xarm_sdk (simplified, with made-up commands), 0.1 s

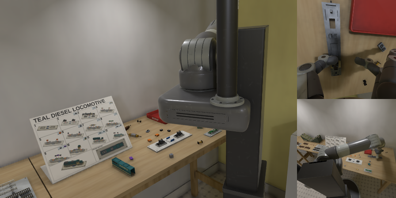R 352 -621 28, 16 -6 -98, 92 -35 17, 45, tips 0 -36 158, 30 123 158, 0 33 160, -30 125 157. Base. Camera -180 792 596, 48 -83 -29, -87 -48 -9
arm.set_servo_cartesian([352.3, -621.5, 28.2, 170.0, 0.2, 69.0])
arm.set_gripper_position(251)
arm.move_thumb(0.0, -35.5, 158.2)
arm.move_index(30.3, 123.2, 158.4)
arm.move_middle(0.0, 32.8, 159.9)
arm.move_ring(-30.3, 124.7, 156.9)
base.move(0.0, 0.0, 0.0)

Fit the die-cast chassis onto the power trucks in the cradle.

arm.set_servo_cartesian([349.7, -623.2, 29.0, 170.4, -0.2, 69.0])
arm.set_gripper_position(249)
arm.move_thumb(0.0, -35.6, 157.3)
arm.move_index(30.3, 125.2, 156.5)
arm.move_middle(0.0, 32.9, 159.8)
